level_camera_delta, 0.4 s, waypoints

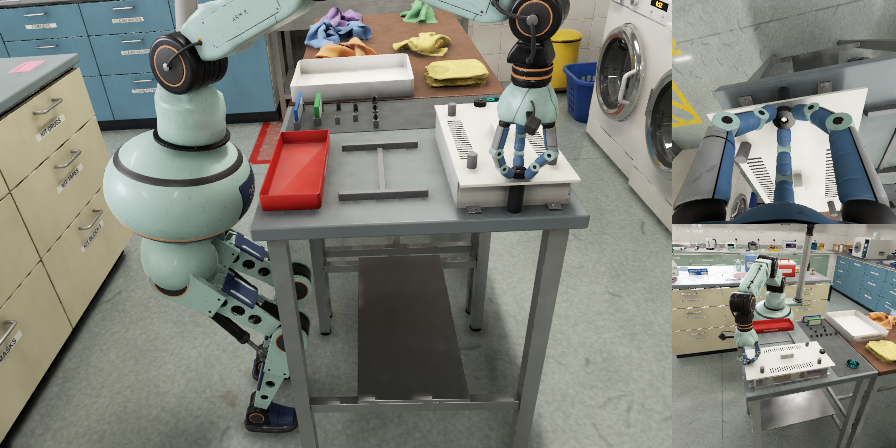R 280 435 818, 0 100 1, -74 -1 68, 21, tips 0 -18 146, 16 9 147, -16 9 146. Base. Camera 513, -4 54 84, 100 7 0

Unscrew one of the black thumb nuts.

R499499500500508500507t500495500i504502500m496502500 B500500500
